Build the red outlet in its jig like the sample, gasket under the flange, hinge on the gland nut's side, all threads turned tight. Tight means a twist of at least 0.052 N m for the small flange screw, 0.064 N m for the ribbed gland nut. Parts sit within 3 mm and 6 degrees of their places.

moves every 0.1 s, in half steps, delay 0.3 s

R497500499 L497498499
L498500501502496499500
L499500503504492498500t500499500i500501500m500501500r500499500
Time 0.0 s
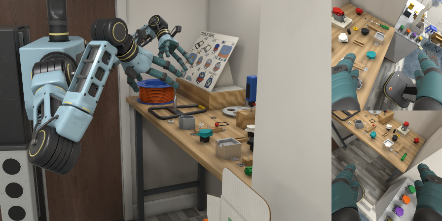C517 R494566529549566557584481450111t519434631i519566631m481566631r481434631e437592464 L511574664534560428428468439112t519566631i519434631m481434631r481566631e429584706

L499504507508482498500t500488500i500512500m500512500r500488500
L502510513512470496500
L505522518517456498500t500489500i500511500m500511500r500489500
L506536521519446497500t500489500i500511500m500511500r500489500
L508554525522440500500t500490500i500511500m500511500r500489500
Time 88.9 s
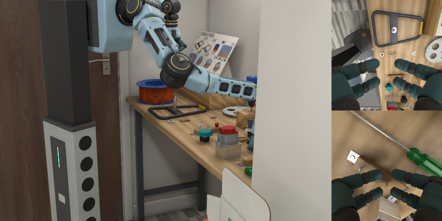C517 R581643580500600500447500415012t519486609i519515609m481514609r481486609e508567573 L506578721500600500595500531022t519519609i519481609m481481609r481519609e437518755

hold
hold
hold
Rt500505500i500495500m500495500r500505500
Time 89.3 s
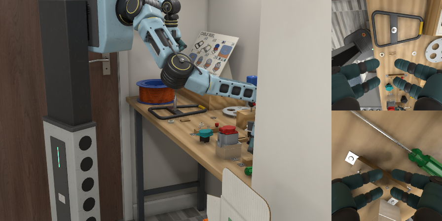C517 R582644580500600500447500415012t519486609i519515609m481514609r481486609e508567574 L506578721500600500595500531022t519519609i519481609m481481609r481519609e437518755

hold
Rt500505500i500495500m500495500r500505500
Rt500505500i500495500m500495500r500505500
Rt500505500i500495500m500495500r500505500
Ri500495500r500505500
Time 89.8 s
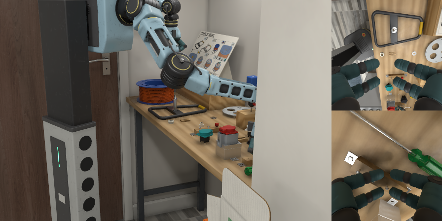C517 R582645579500600500447500415006t519490609i519512609m481511609r481488609e508567574 L506578721500600500595500531022t519519609i519481609m481481609r481519609e437518755

Rt500502498i500497498m500498498r500502498
Ri500497498m500497498r500503498
Rt500502498i500497497
Ri500497498m500496498
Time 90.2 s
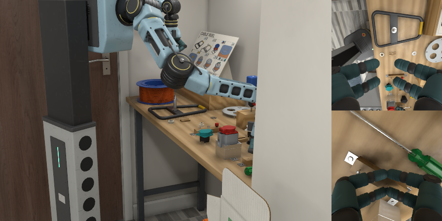C517 R582645579500600500447500415000t519494609i519508610m481507609r481493609e508567574 L506578721500600500595500531022t519519609i519481609m481481609r481519609e437518755

hold
hold
R498492501
R498482501r500504498
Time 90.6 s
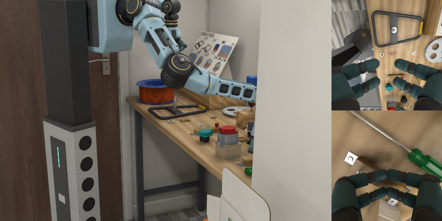C517 R582645579500600500447500415000t519494609i519507609m481506609r481493609e508567574 L506578721500600500595500531022t519519609i519481609m481481609r481519609e437518755

R496464502500496500500i500498498
R494442505500492500500t500501499
R489418510500486500500e487482475
R483402520498478501500e484480472
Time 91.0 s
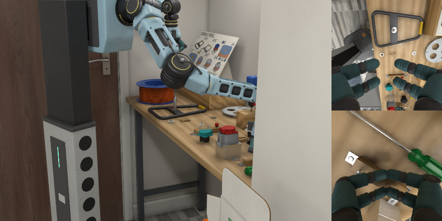C517 R582644580500600500447500415000t519494609i519507609m481506610r481493610e508567574 L506578721500600500595500531022t519519609i519481609m481481609r481519609e437518755

R474394533499470503500
R463394550497464504500
R451406567497460504500
R442422581497456504500t500501499
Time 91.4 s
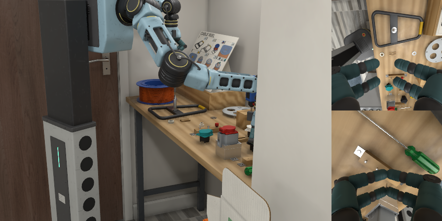C517 R581636580500600500450500413000t519494609i519507609m481506610r481493610e506564570 L506578721500600500595500531022t519519609i519481609m481481609r481519609e437518755

R436446591498450505500
R434468592498448505500i500499498
R440494582498448505500e498498496
R449514568497452504500e501502502
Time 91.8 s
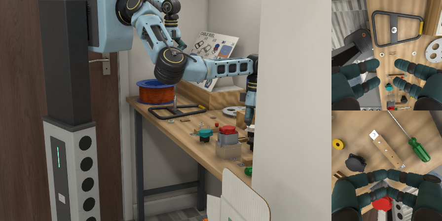C517 R575619589499600498470498405000t519494609i519507609m481506610r481493610e503561566 L506578721500600500595500531022t519519609i519481609m481481609r481519609e437518755

R465532547499464503500i500498499
R479540529499474503500
R488538513
R494528505
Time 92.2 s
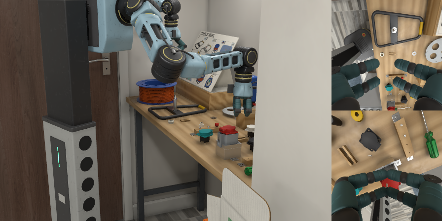C517 R566616602498600496496496400000t519494608i519507608m481506610r481493610e502560564 L506578721500600500595500531022t519519609i519481609m481481609r481519609e437518755

R495516503
hold
hold
hold
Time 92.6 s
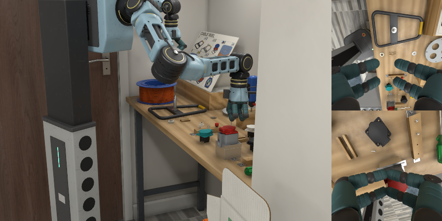C517 R564621606498600495507495400000t519494608i519507608m481506610r481493610e502561565 L506578721500600500595500531022t519519609i519481609m481481609r481519609e437518755

hold
R497500499
R496502497
R496504497
R496506497
hold
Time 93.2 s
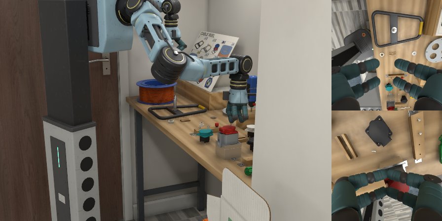C517 R563623606497600495508495400000t519494608i519507608m481506610r481493610e502561565 L506578721500600500595500531022t519519609i519481609m481481609r481519609e437518755

hold
R497500499
hold
hold
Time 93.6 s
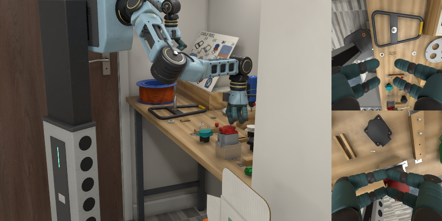C517 R563624605497600495508495400000t519494608i519507608m481506610r481493610e502561565 L506578721500600500595500531022t519519609i519481609m481481609r481519609e437518755

Ri500499499
R498500501
hold
R499500503
Ri500498499
R496500502
R496502500
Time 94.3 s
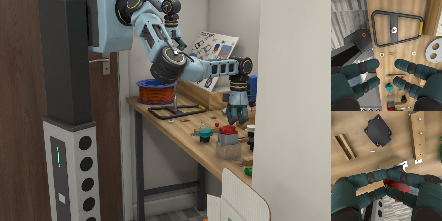C517 R563624605497600495508495400000t519494608i519508609m481506610r481493610e502561565 L506578721500600500595500531022t519519609i519481609m481481609r481519609e437518755

hold
R497502499
hold
hold
